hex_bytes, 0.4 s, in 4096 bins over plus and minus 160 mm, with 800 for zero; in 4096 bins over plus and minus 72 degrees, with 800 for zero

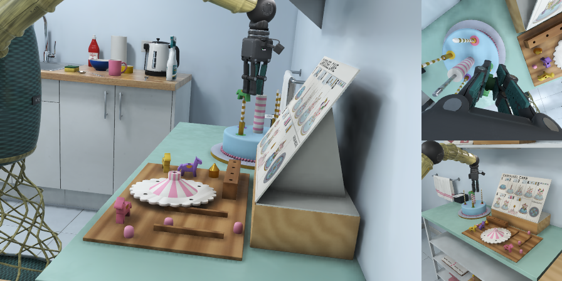R 142 167 1310, 0 100 1, -78 0 -63, 15. Base. Camera 1244, 2 25 97, 100 -8 0

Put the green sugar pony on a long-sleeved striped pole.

8037F7ADD800800800FFF800800800
